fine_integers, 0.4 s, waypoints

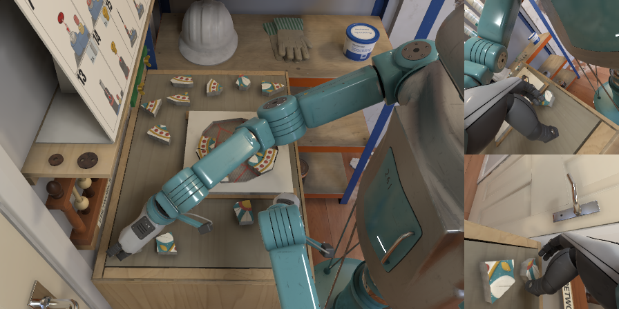R 677 8 51, 31 -34 -89, 74 67 0, 57, tips 15 11 124, 21 83 125, 4 83 125. L 347 2 85, 0 0 -100, 21 98 0, 60, tips 15 -9 124, 21 -84 126, 4 -84 125. Base. Camera 479 389 842, -3 -62 -79, -100 3 1
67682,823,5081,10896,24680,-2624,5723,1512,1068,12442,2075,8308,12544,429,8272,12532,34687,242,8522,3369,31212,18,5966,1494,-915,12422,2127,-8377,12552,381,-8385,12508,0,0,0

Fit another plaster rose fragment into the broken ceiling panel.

68549,-53,2899,10894,24676,-2594,4288,1519,1766,12442,2074,7485,12544,432,7433,12534,34699,218,8507,3369,31217,20,5956,1508,-962,12386,2123,-8426,12549,383,-8390,12504,1,-4,0
